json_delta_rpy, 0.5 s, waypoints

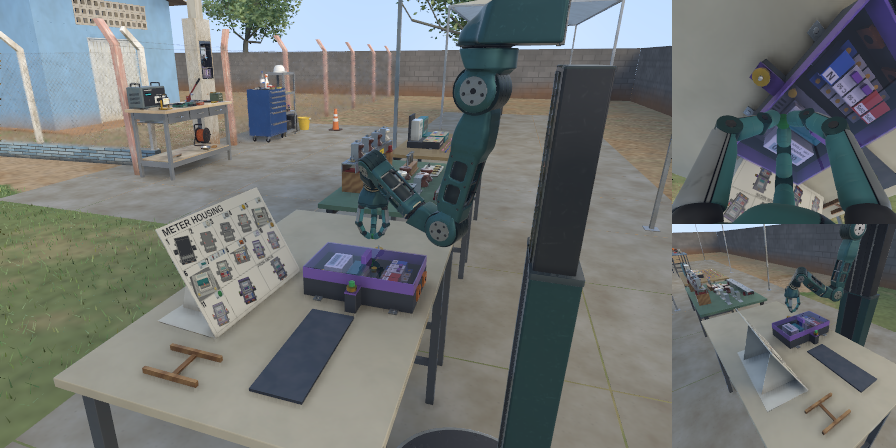R 369 -148 142, 0 1 -100, -20 98 1, 10, tips 0 -14 151, 11 6 151, -11 6 151. Base. Camera 7 1110 646, 34 -88 -34, -93 -36 0

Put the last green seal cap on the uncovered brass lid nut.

{"arm": {"position": {"x": -9.2, "y": -52.2, "z": -32.5}, "rotation": {"roll": -0.8, "pitch": 0.0, "yaw": -11.2}, "grip": 0.08, "thumb": {"thumb_x": 0.0, "thumb_y": 22.6, "thumb_z": -13.6}, "index": {"index_x": -26.0, "index_y": -16.0, "index_z": -20.6}, "middle": {"middle_x": 26.5, "middle_y": -16.0, "middle_z": -20.5}}}
